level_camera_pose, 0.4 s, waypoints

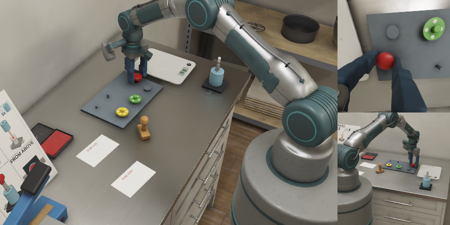R -68 1022 1354, 1 100 -1, -76 0 -65, 40. Camera 1965, 5 66 75, 100 -7 0
R483755588501600499424500435040

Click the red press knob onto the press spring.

R514735590501600499424500435029
